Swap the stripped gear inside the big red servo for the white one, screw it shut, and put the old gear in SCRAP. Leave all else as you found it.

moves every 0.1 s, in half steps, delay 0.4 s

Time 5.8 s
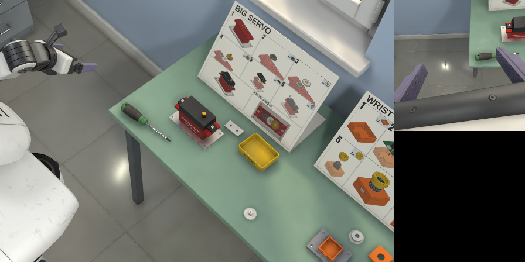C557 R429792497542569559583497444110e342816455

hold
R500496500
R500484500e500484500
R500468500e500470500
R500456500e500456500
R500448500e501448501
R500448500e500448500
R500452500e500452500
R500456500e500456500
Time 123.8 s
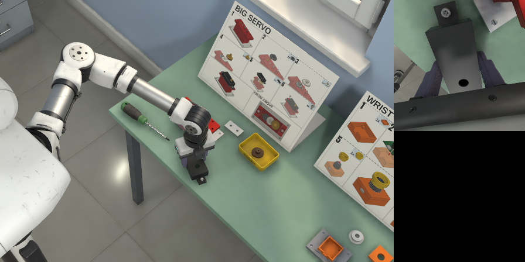C557 R512871461500600500593500538054e430790490

hold
hold
hold
hold
hold
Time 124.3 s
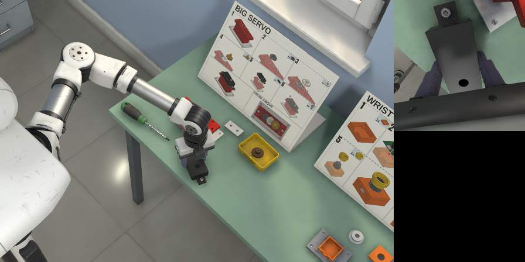C557 R512871461500600500593500537054e430790490

R500458503
R500418506500496500500
R501402516500490500500
R502408526500484500500
R503418538500478500500
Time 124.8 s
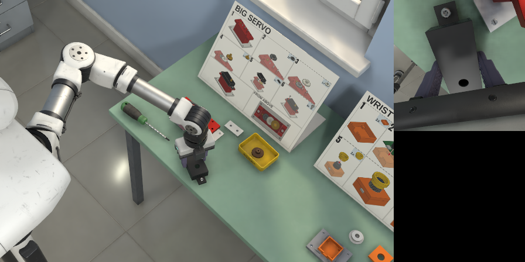C557 R512870461500600500593500537054e430790490

R503430550500476500500
R505452567500476500500
R505472581500476500500
R506488591500476500500
R506498594501478501500
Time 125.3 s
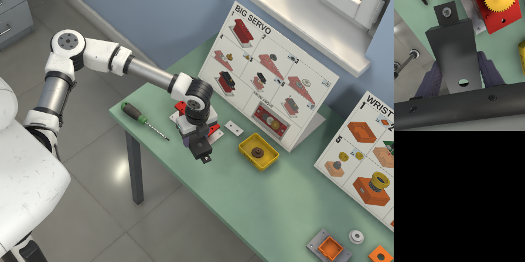C557 R513846468500600500587500549054e426778490

R505510581501482501500
R504522560501486499500
R502536531501492499500
R501542510e503532503
R501530499e501520501
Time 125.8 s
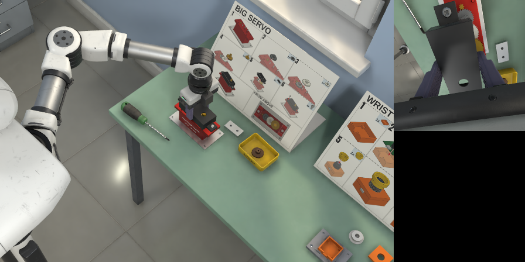C557 R514841490500600500574501567054e424775490

Re500504500
hold
hold
hold
R500508500
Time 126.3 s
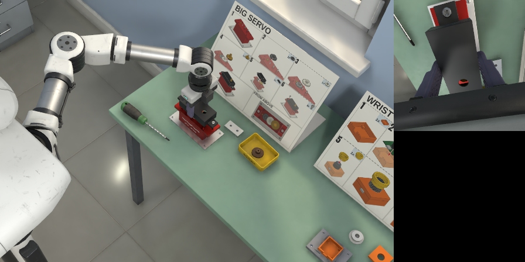C557 R514850496500600500571500570054e425780490

R500516500500502500500
R500514500
hold
hold
hold
R500508500
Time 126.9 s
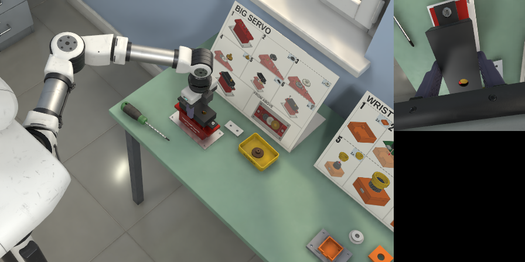C557 R514851496500600500571500570054e425781490

R500516500
R500520500
R500518500
R500512500
R500504500
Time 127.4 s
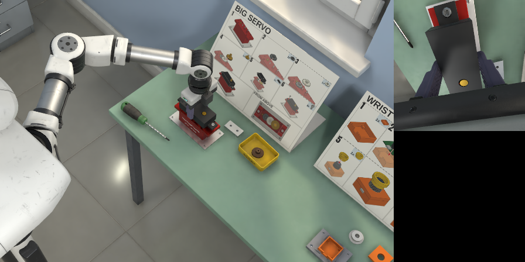C557 R514852496500600500572500570054e425782490

hold
hold
R500504500500500500515
hold
hold
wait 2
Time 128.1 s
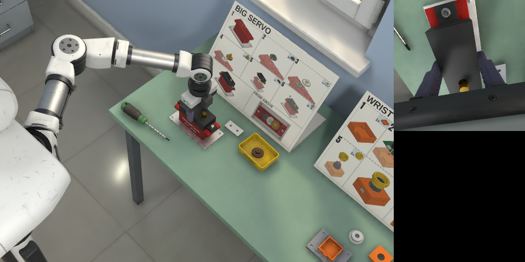C557 R514856496500600500572500570054e425783490

hold
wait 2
R496462501500500500474
R484428504499498499500
R457436510495496494500
R430468516492496491500
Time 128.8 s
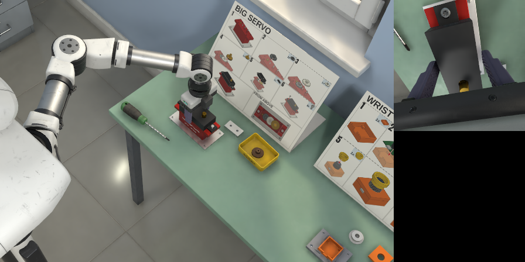C557 R514856496500600500572500570069e425783490

R413488524490496490500
R406494526489496488500
R403498525489494488500e389524487
R403500525489494488500
R405504524489494488500
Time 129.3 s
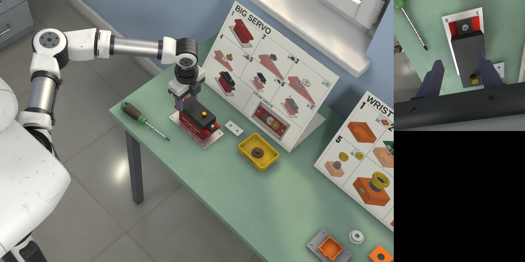C557 R504844499505600496570499572045e414778491

R405510524489494491500
R406516526489494491500
R407520524489496488500
R407522524489496488500
R413522522489494491500
